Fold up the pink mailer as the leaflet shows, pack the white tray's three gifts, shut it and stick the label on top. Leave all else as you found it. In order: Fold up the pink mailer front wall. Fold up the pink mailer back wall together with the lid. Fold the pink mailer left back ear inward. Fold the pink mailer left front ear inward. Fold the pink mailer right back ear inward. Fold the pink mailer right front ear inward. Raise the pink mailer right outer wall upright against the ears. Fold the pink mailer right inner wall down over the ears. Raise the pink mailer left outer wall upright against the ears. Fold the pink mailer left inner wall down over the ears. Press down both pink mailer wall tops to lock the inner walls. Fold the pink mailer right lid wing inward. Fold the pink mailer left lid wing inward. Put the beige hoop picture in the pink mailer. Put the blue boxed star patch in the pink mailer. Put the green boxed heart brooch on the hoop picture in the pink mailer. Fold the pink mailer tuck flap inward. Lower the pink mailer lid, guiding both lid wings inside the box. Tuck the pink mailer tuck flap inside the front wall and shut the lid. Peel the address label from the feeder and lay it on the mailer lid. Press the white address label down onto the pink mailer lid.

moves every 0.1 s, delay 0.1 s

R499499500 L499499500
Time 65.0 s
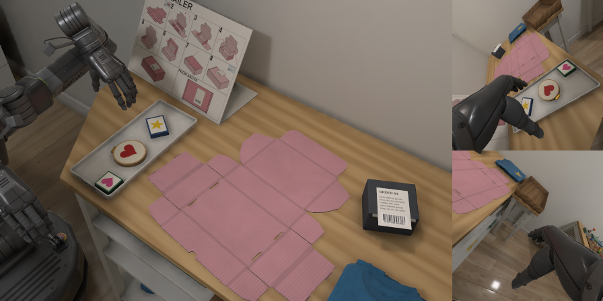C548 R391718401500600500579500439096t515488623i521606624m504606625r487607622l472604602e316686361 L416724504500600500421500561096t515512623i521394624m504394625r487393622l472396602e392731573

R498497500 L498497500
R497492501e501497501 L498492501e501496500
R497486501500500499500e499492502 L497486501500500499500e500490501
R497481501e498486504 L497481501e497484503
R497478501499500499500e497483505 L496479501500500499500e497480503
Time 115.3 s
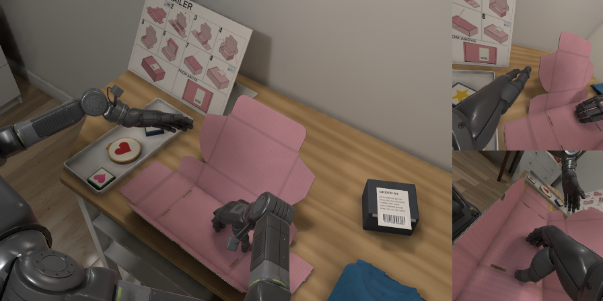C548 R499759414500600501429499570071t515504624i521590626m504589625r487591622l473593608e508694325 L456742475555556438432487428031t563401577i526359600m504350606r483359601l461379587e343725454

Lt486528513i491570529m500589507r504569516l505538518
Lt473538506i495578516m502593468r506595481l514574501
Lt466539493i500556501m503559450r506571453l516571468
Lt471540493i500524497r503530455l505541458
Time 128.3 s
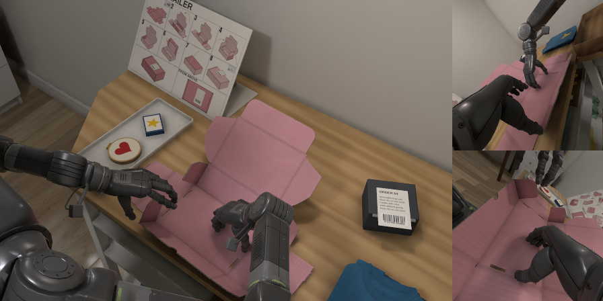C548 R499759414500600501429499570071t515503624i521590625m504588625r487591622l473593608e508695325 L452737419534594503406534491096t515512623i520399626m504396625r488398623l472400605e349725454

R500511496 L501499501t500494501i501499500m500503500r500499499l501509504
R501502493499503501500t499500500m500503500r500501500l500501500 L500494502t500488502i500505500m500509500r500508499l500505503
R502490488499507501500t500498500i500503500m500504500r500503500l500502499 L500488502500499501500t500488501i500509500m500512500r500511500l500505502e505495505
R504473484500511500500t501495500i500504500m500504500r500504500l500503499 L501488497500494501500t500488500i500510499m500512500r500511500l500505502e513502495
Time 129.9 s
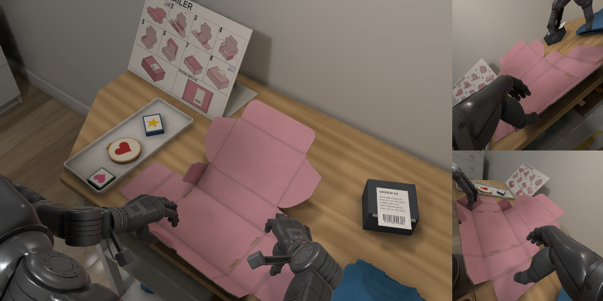C548 R522732388477595520503480598080t515499624i521594625m504594625r487595622l473596607e502674287 L460741404522595520431530434043t515482624i521425625m504423625r488423622l473421609e374737419

L505526503500496500500e499500499
L503524504
R499499501 L502517504
L501509502
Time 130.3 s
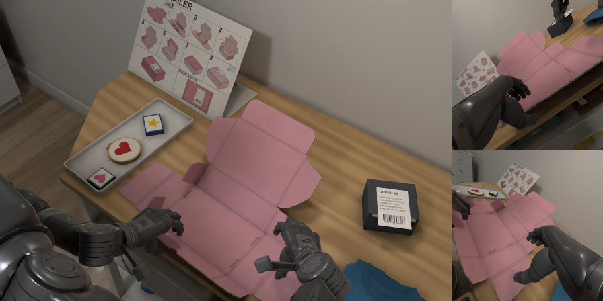C548 R524732387475594523508479597080t515499624i521594625m504594625r487595622l473596607e502673286 L462750405521595522435530430044t515483624i521424625m504424625r488423622l473421609e373738419

L500504501
hold
hold
hold
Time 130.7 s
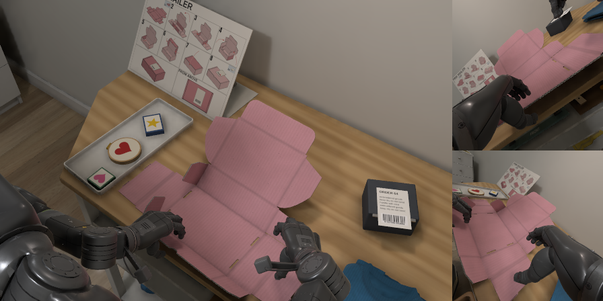C548 R524732386476594522508479597080t515499624i521594625m504594625r487595622l473596607e502673286 L462752405521595522435530430044t515483624i521424625m504424625r488423622l473421609e373738419

hold
hold
R499500502 L498499501
R500500503
L498499501
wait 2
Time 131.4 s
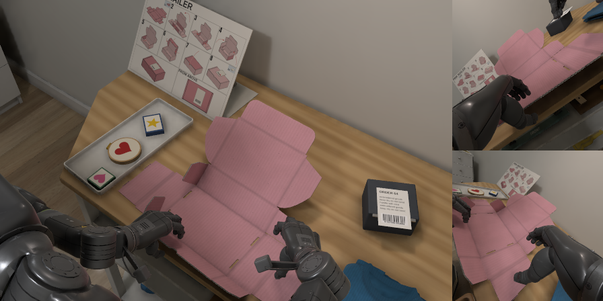C548 R524732387476594522508479597080t515499624i521594625m504594625r487595622l473596607e502673286 L461752405521595522435530430044t515483624i521424625m504424625r488423622l473421609e372738419

Rm500501501
Rt510507502i500506499m500503501
Rt539527498i502522493m500514500r500507499l499502499
Rt556554483i503534485m500535493r498521495l496507497
Rt544574463i505539475m500544485r497533489l491519488
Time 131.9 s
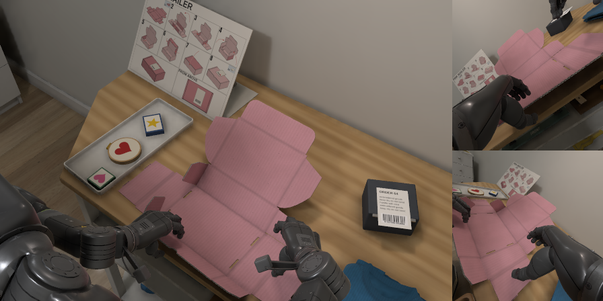C548 R524732387476594522508479597075t554524622i523616619m504611625r487604621l472597606e502673286 L461752405521595522435530430044t515483624i521424625m504424625r488423622l473421609e372738419

Rt505577454m500537482r496538480l489524481
Rt486552466m500521486r497527482l492517485
Rt483527481i501505495r499509493l496509490
Rt492507495i498495505m500499501l498505494
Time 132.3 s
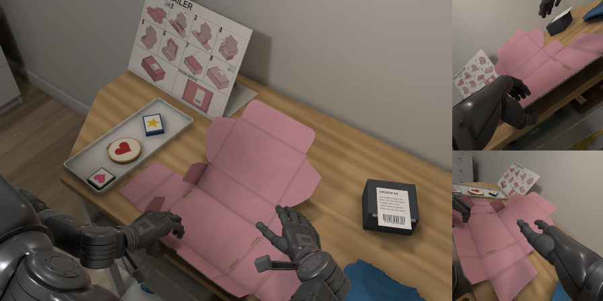C548 R524732387476594522508479597032t564598578i527642599m504649607r483641601l462618591e502673286 L461752405521595522435530430044t515483624i521424625m504424625r488423622l473421609e372738419

Rt496491507i492468524m500472515r500481512l499501499
Rt491475514i490436530m500419511r503439516l503470515
Rt481462511i494419518m502406476r506409485l512431505
Rt469456498i498438503m503431453r506425454l516425473
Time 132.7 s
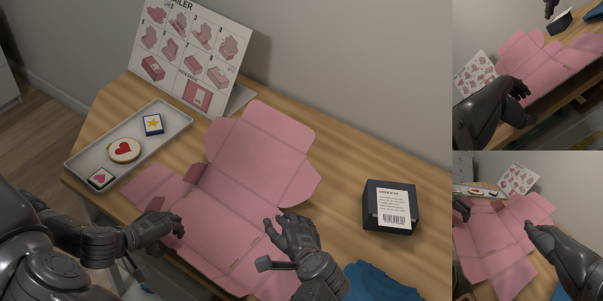C548 R524732387476594522508479597000t552586587i517596627m503590623r485596620l463601602e502673286 L461752405521595522435530430044t515483624i521424625m504424625r488423622l473421609e372738419

Rt474467494m503474459r504465451l510454457
Rt483480494l506487470
Rt494493497i500498500r500499491l503500488
R499499501t498498498i500498500r500500497l501500495 Lt500498500i500501500m500501500r500502500l500502500
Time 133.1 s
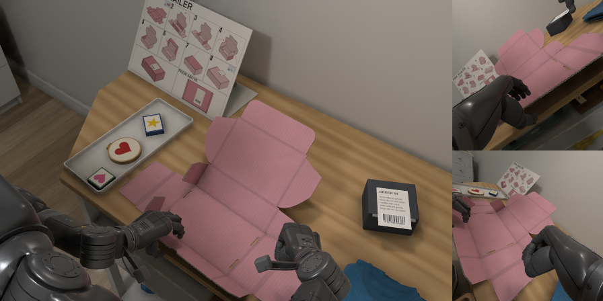C548 R524732387476594522508479597000t523546581i517550625m507543575r490540567l477538563e502673286 L461752405521595522435530430044t515483624i521424625m504424625r488423622l473421609e372738419

Rt498498499i500498499l501501497 L499499500t500495500i500505500m500505500r500505500l500505500
Rt498498499 Lr500505500l500505500
Rt499499500 Lt500496500i500504500m500505500r500505500l500505500
Lt500496500i500504500m500505500r500505500l500505500
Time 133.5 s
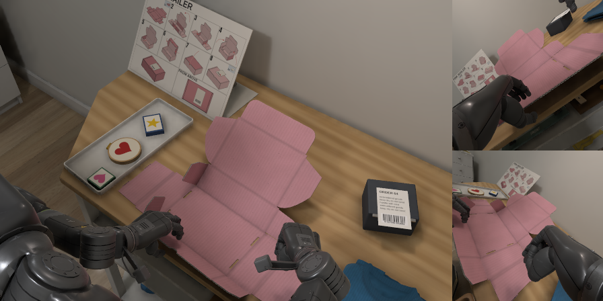C548 R524732387476594522508479597000t521544580i517548624m507543575r490540566l478539560e502673286 L461752405521595522435530430034t515478624i521429625m504429625r488428622l472426609e372738419

L500500500t500496500i500504500m500505500r500505500l500505500
Lt500496500i500504500m500505500r500505500l500505500
Lt500496500i500504500m500505500r500505500l500505500
L499499501t500496500i500504500m500505500r500505500l500505500
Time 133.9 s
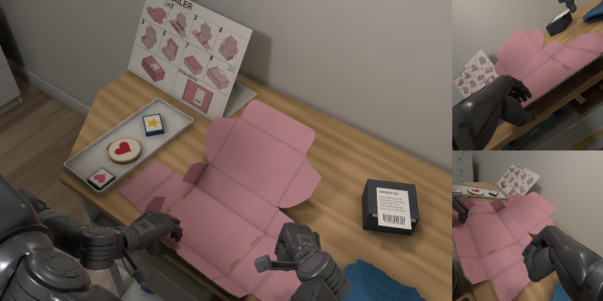C548 R524732387476594522508479597000t521544581i517548624m507543575r490540566l478539560e502673286 L461752404521595522435530430026t515474624i521433625m504434625r488434622l472432609e372738419

Lt500496500i500504500m500505500r500505500l500505500
Lt500495500i500504500m500505500r500505500l500505500
Lt500496500i500505500m500505500r500505500l500505500
Lt500495500i500505500m500505500r500506500l500505500
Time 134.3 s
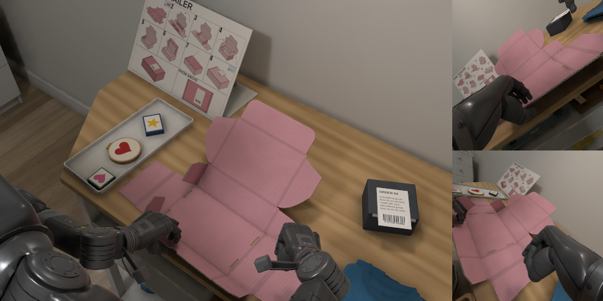C548 R524732387476594522508479597000t521544581i517548624m507543575r490540566l478539560e502673286 L461752404521595522435530430013t516468624i521439625m504441625r488441622l472439609e372738419

Lt499495500i500505500m500505500r500506500l500505500
Lt499495500i500505500m500505500r500506500l501505500
Lt500495500i500505500m500501500l501505500
Lt500499500i500505500
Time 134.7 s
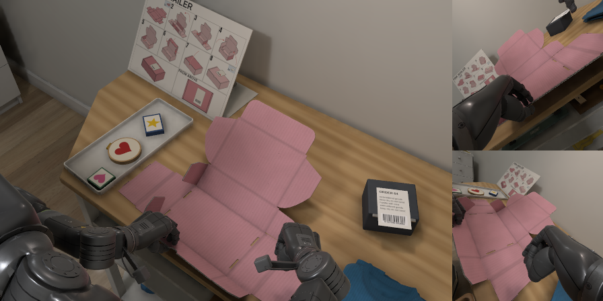C548 R524732387476594522508479597000t521544581i517548624m507543575r490540566l478539560e502673286 L461752404521595522435530430004t515464625i521445626m504445626r488448622l473446609e372738419

L501499503498500501500t501495498i500502499m500503499l500504500
L504498505497500503500t502481493i499509496m500507497r500503498
L507497509496500504500t504469486i499514493m501509496r500504498e512496504
L509496511495499505500t504466483i499517492m501510495r501505498e515494508
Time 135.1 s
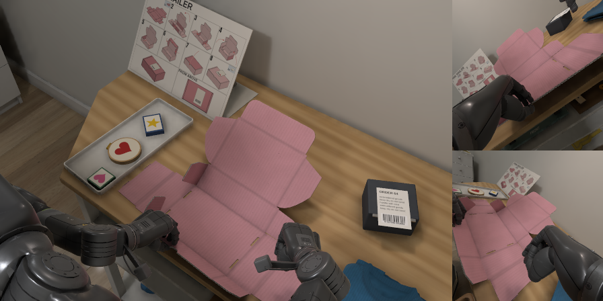C548 R524732387476594522508479597000t521544581i517548624m507543575r490540566l478539560e502673286 L463751406518597519434526429000t515461624i520447625m504447625r487449621l472449609e374737420

L510497513494499506500r501504498e517492510
R500499501 L510497513493499506500e517491510
L510497513493500506500e516491510
L510497513493500506500e516491510
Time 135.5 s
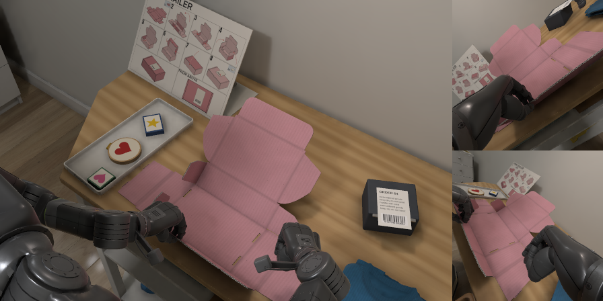C548 R524732387476594522508479597000t521544581i517548624m507543575r490540566l478539560e502673286 L466749409511599511433516427000t516460624i522447625m504448625r488450621l472450609e380734424

L510497513494500506500e516490510
L510496513494499506500e517489510
L509496511495499505500e515490510
L506496508496500504500e512491509
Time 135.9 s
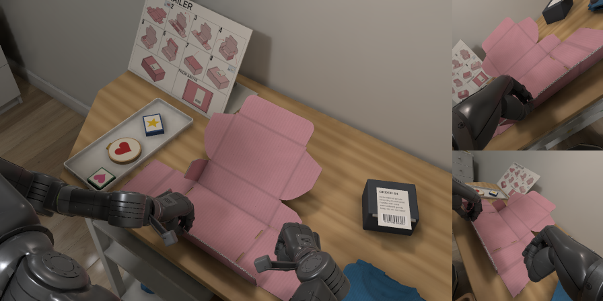C548 R524732387476594522508479597000t521544581i517548624m507543575r490540566l478539560e502673286 L470748414502600502433503426000t516460623i522447625m504448625r488450621l472450609e386730428

L503498504497500502500e507493508
L501499502e504494507
L500502500e503496507
L499503500e502496507
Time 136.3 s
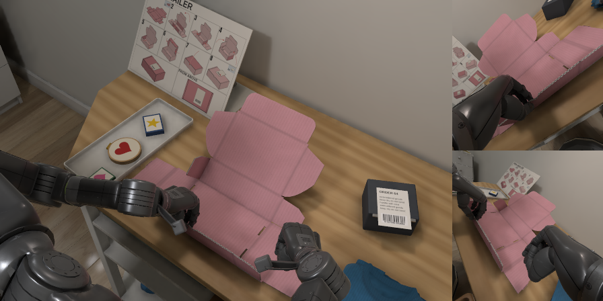C548 R524732387476594522508479597000t521544581i517548624m507543575r490540566l478539560e502673286 L471748415500600500433500426000t516459623i522447625m504448625r488450621l472450609e388728432

L499503501t502470484i498517491e502496507
Le503495507
L499501501
hold
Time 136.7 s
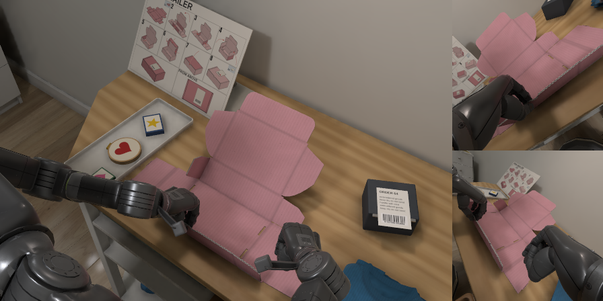C548 R524732387476594522508479597000t521544581i517548624m507543575r490540566l478539560e502673286 L471749415501600500433500426000t515459623i518447624m504448625r488450621l472450609e389726435

hold
R505505509499501502500 L498501500
R512512519498502504500e510515523 L497501498
R519520529498502506500e513523535 L496501496
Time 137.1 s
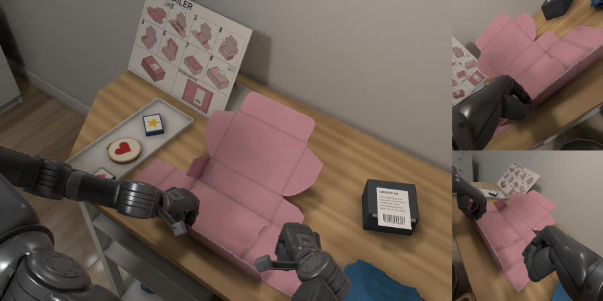C548 R525733389474594522509480597000t521544581i517548624m507543575r490540566l478539560e504676290 L471749415501600500432500426000t515459623i517447624m504448625r488450621l472450609e389726434

R523524535498502508500e514527546 L495500496
R524527537497502509500 L495500496
R525526537497502508500 L496500497
R525526535497502507500 L497500498
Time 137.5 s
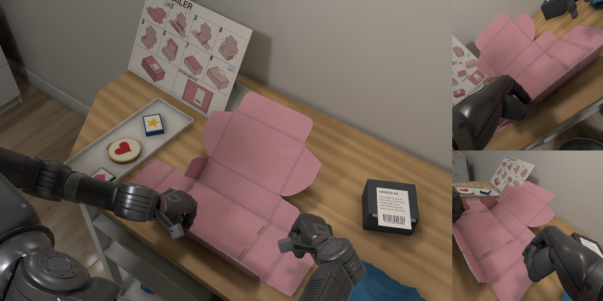C548 R536745404462591519514485598000t521544581i517548624m507543575r490540566l478539560e509687311 L470749413501600500433500426000t515459623i517447624m504448625r488450621l472450609e388727434

R524525534498503507500
R520521529498503506500
R517516523498503504500
R513513520498503503500
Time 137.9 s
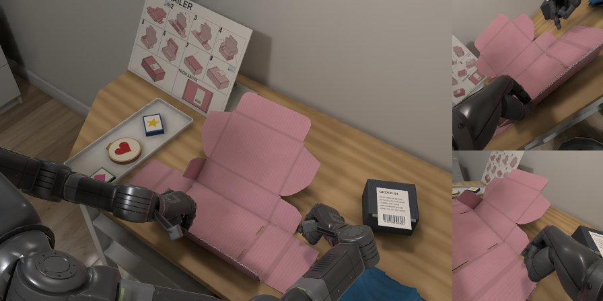C548 R544754417454587518518490598000t521544581i517548624m507543575r490540566l478539560e508694336 L470749413501600500433500426000t515459623i517447624m504448625r488450621l472450609e388727434

R503511519 Lt502470485i502518492r500502499
R492508518
R488506516500500500500 L499500499
R487504514i499503501 Li498516493
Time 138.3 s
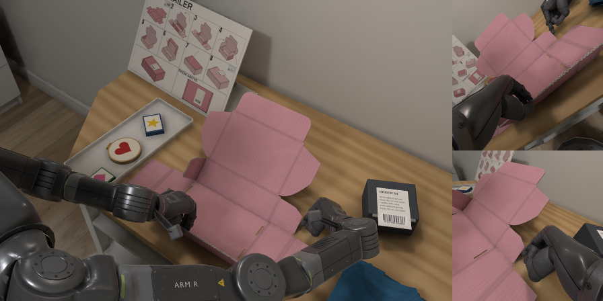C548 R543758424453587518520491598000t521544581i517548624m507543575r490540566l478539560e505694348 L469749413500600500433500426000t516460624i523447625m504448625r488451620l472450609e388727434

R488496505
R490488494500499500500
R489483486e510494460 Lt498469484i495515493m500505497
R485483486500499499500i500501500
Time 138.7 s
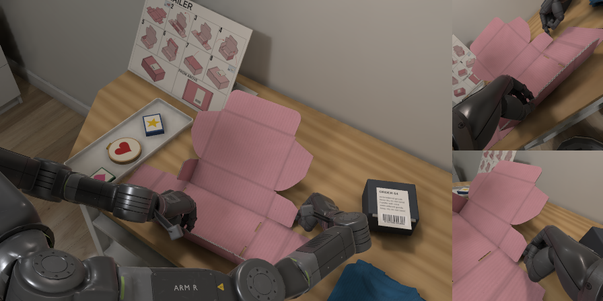C548 R539755423453586517519491598000t521544581i517551625m507543575r490540566l478539560e507694340 L469749413500600500433500426000t518460624i524446625m504450624r488452620l472450609e388727433

R481483489502497495500i500499500
R479484493505495490500 Li499518491m501507496r500501500
R476486497506494487500i501495499
R475488499507493486500i501495498 Lt499471485i501519491
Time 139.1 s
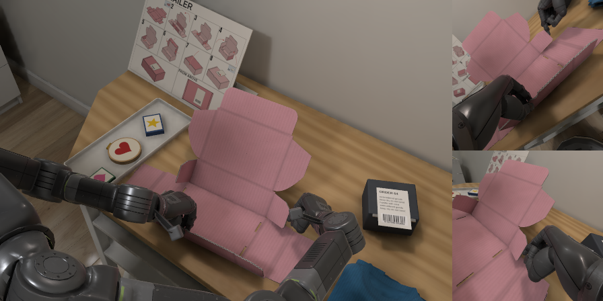C548 R533749420460590519514485598000t521544581i517551626m507543575r490540566l478539560e509692324 L470749413500600500433500426000t515459623i517446624m504448624r488452620l472450609e388727433

R473491502508493486500i501494498 Li503520491m500508497r500502499
R474494504509494486500i501496498
R474498507509495487500i501496499 Li500519491
R476500510509495488500i500498499
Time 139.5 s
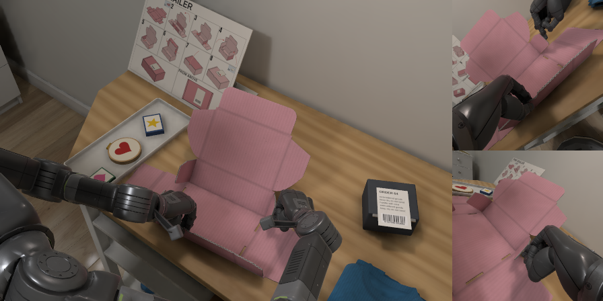C548 R524747421476593527501473596000t521544581i518543623m507543575r490540566l478539560e508692315 L469749413500600500433500426000t516459623i520446625m504449625r488452620l472450609e388727434

R478502513509495488500 Li498518492m500507497r501502499
R481505515509496488500i499501500 Lt498470484i497516492m500506497
R484509516508497490500i499503501 Li495515493
R488512517507498493500 Lt495469483i492513494m501503498r500500501
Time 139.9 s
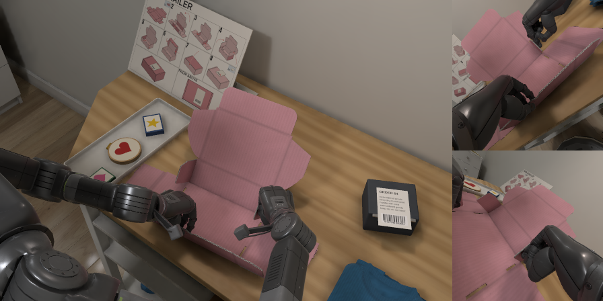C548 R516748427490592537490462592000t521544581i518542622m507543575r490540566l478539560e506696315 L469749413500600500433500425000t519461624i528447625m503451624r488454619l472450609e388727433

R492514517504498496500
R495515517e496512517 Lt496470485i496517492m501505497r500501500
R498513515e497508516 Lt498472486i499520491m501507497r500504498
R500508511i500501500
